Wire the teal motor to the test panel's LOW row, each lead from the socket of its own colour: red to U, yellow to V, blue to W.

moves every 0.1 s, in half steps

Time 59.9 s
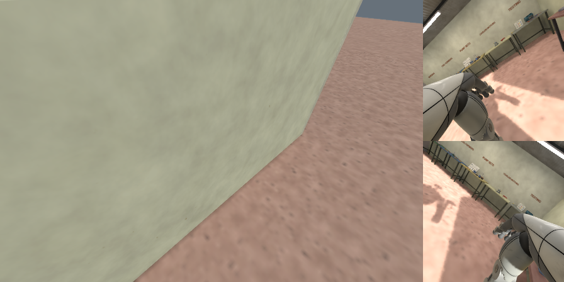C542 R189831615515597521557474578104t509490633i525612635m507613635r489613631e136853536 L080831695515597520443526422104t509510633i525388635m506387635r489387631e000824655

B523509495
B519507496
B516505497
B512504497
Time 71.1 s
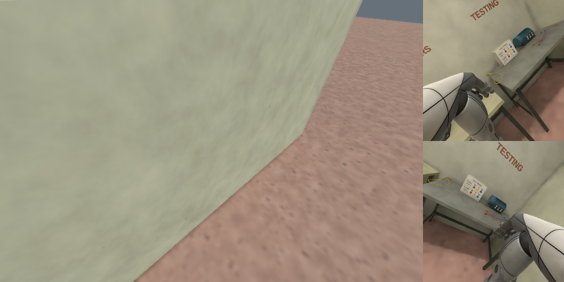C542 R597831868524597510589474539104t509490633i525612635m507613635r489613631e512853827 L543831992523597510411526461104t509510633i525388635m506387635r489387631e434824999

B515501497
B512501498
B508500499
hold
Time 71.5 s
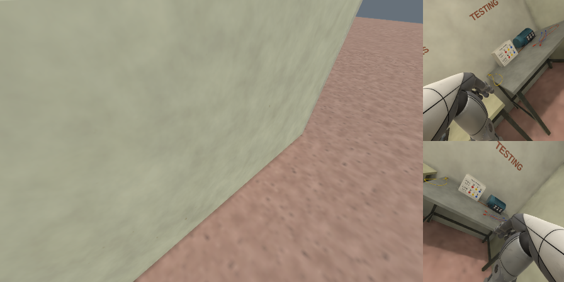C542 R602831870524597510589474538104t509490633i525612635m507613635r489613631e517853829 L548831994524597510411526462104t509510633i525388635m506387635r489387631e439824999

hold
hold
hold
hold
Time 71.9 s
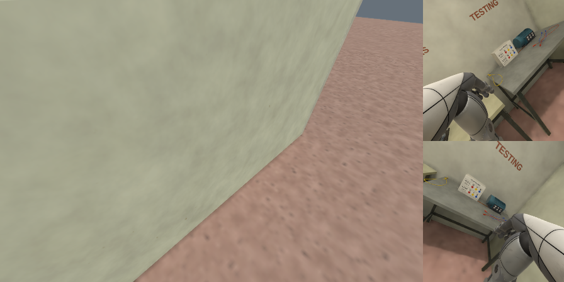C542 R602830869524597510589474538104t509490633i525612635m507613635r489613631e517853829 L548830993524597510411526462104t509510633i525388635m506387635r489387631e440824999

hold
hold
hold
B501500500
B507498501
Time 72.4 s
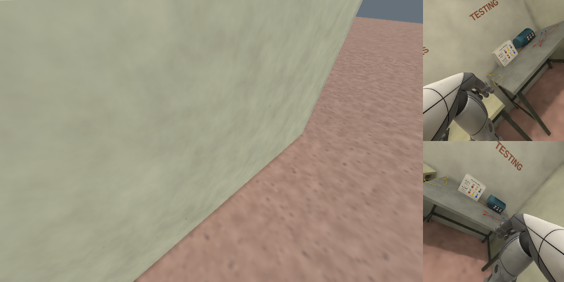C542 R602830870524597510589474538104t509490633i525612635m507613635r489613631e517853829 L548830993524597510411526462104t509510633i525388635m506387635r489387631e440824999

B516495503
B526492505
B535490507
B543488508
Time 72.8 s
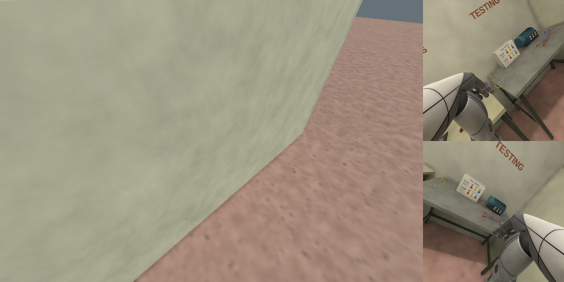C542 R614831874524597510588474540104t509490633i525612635m507613635r489613631e528853831 L559831997523597510412526460104t509510633i525388635m506387635r489387631e448824999

B550486510
B556484511
B560483511
B562482511
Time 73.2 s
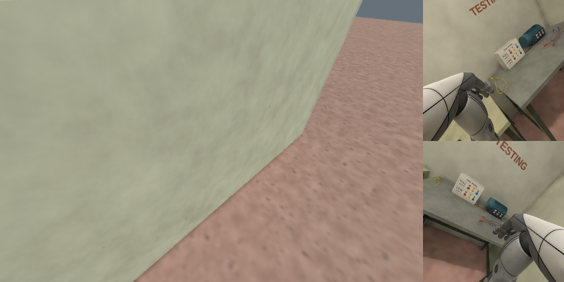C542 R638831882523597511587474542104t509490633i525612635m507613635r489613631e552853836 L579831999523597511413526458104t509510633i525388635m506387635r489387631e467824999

B563482512
B563482512
B561483512
B557484511
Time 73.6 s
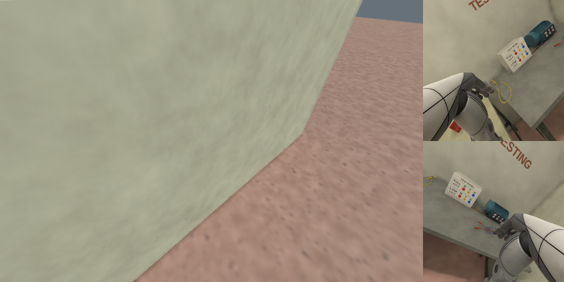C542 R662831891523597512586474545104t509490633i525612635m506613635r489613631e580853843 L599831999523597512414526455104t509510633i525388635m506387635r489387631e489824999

B551486510
B545487508
B537489507
B528492505
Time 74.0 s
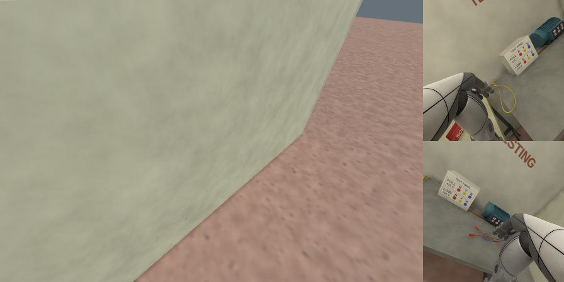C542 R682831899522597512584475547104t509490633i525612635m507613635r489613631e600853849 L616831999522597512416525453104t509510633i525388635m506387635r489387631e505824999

B518495503
B509497502
B504497501
B505492502
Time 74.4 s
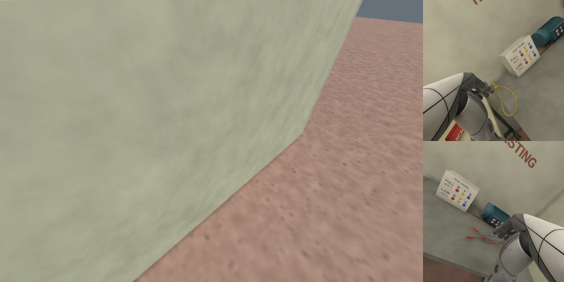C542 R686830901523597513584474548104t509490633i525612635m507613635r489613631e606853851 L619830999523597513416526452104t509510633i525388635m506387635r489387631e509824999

B509485503
B514478505
B518471506
B522464508
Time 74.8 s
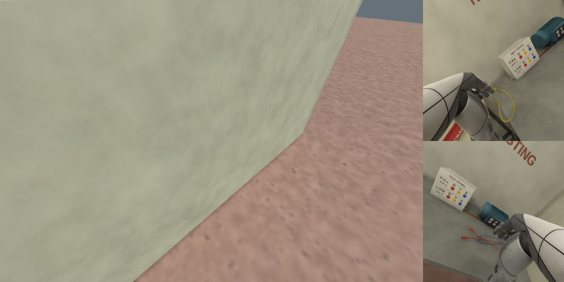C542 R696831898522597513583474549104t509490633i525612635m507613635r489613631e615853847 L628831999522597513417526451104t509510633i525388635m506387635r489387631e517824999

B526459509
B529454510
B532450511
B534445512
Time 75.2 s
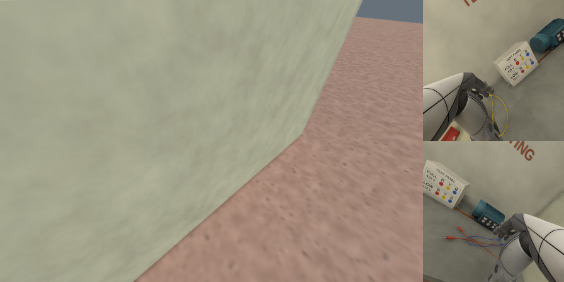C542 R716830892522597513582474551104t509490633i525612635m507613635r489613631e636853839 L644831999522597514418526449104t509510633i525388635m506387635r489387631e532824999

B537442513
B538439514
B540438514
B540437514
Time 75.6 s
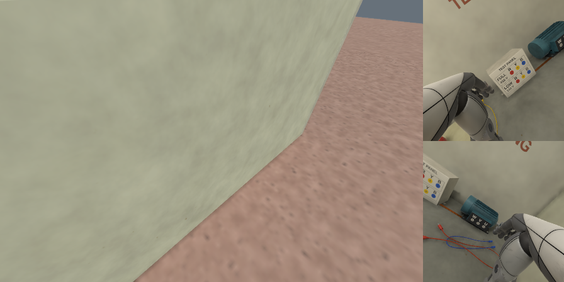C542 R743831885521597514580474554104t509490633i525612635m507613635r489613631e663853830 L666831996521597514420526446104t509510633i525388635m506387635r489387631e553824995

B540436514
B540437514
B539439513
B538441513
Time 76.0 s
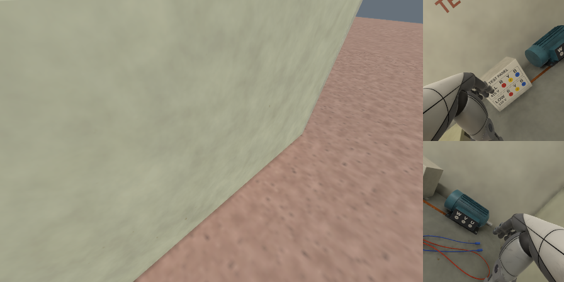C542 R770831879521597515578474558104t509490633i525612635m506613635r489613631e693853821 L689831987521597515422526442104t509510633i525388635m506387635r489387631e576824981

B535444512
B533448511
B530452510
B527457510
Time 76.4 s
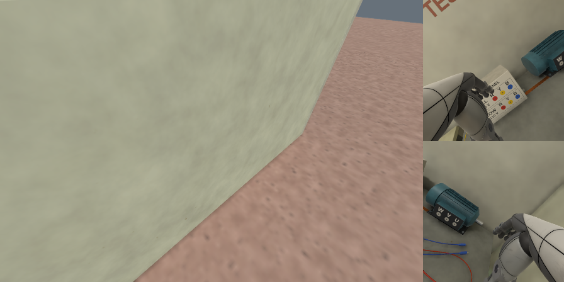C542 R792831875520597516576474560104t509490633i525612635m506613635r489613631e718853814 L708830981520597516424526440104t509510633i525388635m506387635r489387631e596824971

B524462509
B520468507
B516475505
B511482504
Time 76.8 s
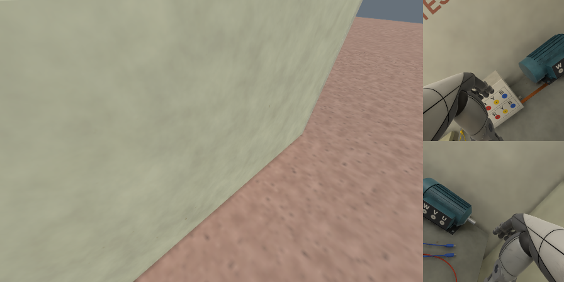C542 R806831873520597516575474561104t509490633i525612635m506613635r489613631e734853810 L720830977520597516425526439104t509510633i525388635m506387635r489387631e609824964

B507489503
hold
hold
hold
